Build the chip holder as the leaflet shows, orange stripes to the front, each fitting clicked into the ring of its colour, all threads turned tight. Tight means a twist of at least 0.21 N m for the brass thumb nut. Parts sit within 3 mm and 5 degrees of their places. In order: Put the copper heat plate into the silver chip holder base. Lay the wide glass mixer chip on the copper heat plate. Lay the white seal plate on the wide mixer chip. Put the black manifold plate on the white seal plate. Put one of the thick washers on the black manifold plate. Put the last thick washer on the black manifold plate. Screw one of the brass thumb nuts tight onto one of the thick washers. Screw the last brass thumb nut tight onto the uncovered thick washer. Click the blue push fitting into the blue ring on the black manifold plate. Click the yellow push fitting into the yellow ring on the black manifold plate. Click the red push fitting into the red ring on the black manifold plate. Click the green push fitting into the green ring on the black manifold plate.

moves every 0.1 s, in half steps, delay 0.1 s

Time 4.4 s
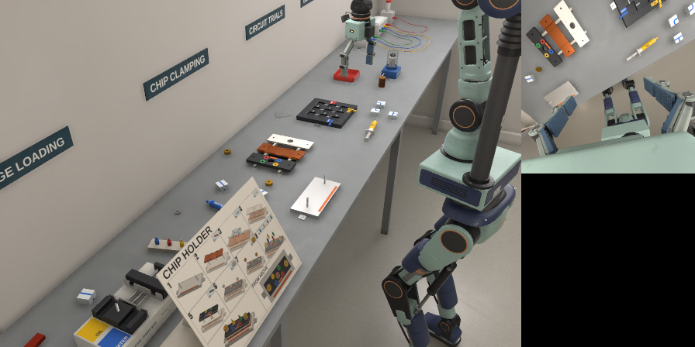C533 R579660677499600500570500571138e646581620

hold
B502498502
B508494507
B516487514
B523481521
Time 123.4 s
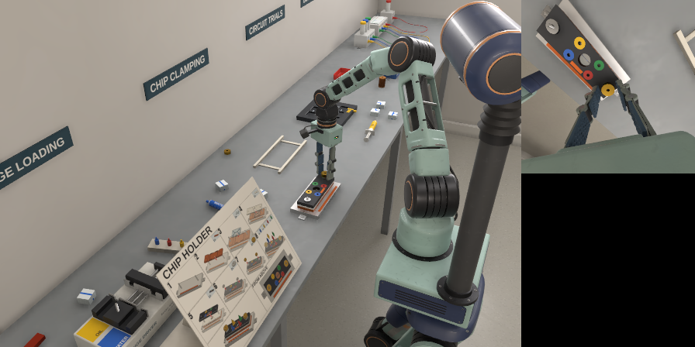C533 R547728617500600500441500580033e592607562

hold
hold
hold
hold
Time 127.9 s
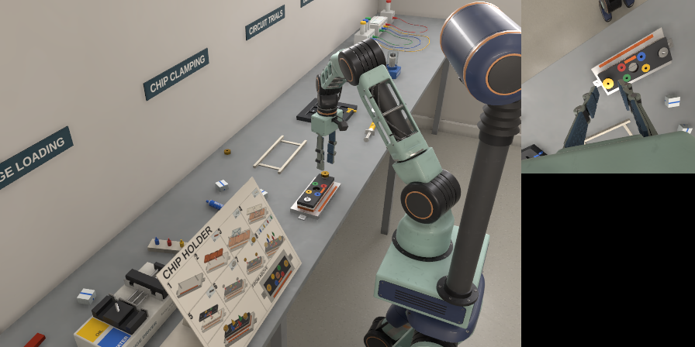C533 R547716617500600500435500424045e558602543

R500492500500490500500
hold
hold
hold
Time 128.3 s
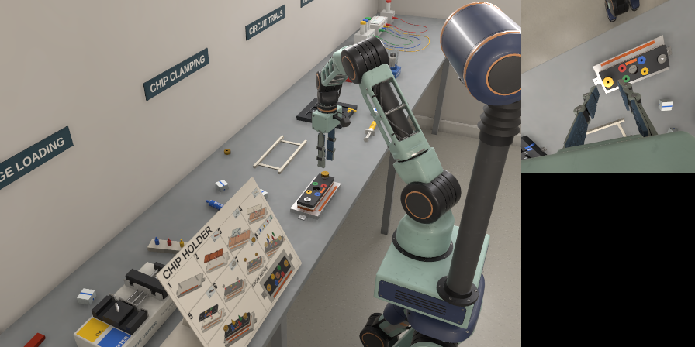C533 R547714617500600500441500419045e559601542

B501499500
B503495500
B506490500
R500502502 B510485500
B514480500
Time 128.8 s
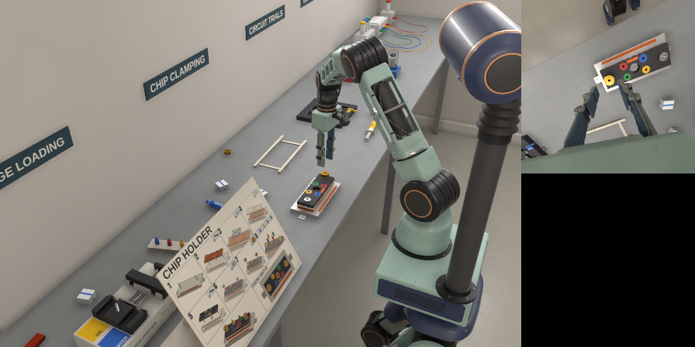C533 R546714620500600500441500419045e559601544

B517475500
B519471500
B520469500
B522466500
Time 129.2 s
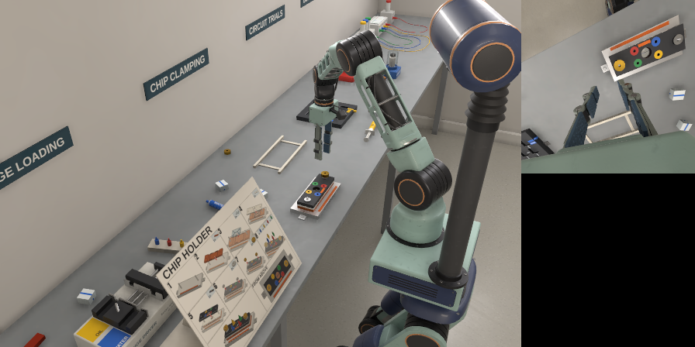C533 R545714632500600500441500419045e557601557

B524464500
B524463500
B524464500
B524465501
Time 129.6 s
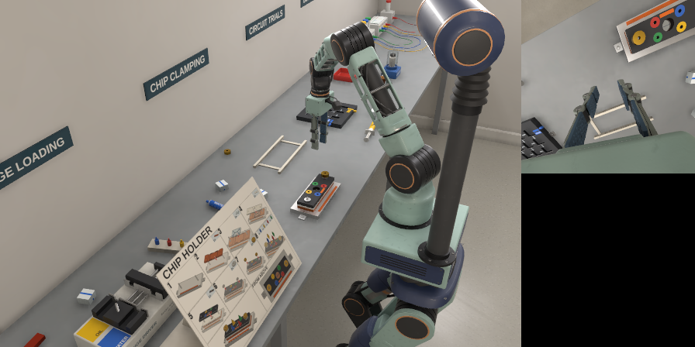C533 R544714651500600500441500419045e556601575

B523465501
B522467500
B520471500
B518474500
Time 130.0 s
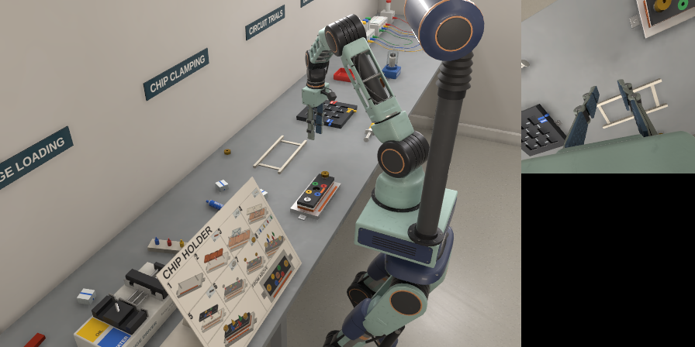C533 R542715669500600500441500419045e554601593

B514477500
B512481500
B509487500
B505493500
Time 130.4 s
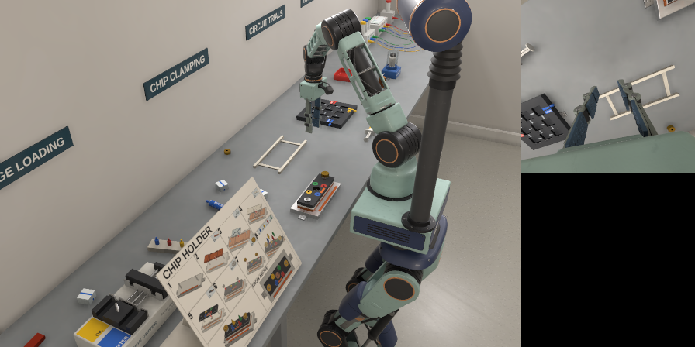C533 R541714680500600500441500419045e553601605

hold
hold
hold
hold
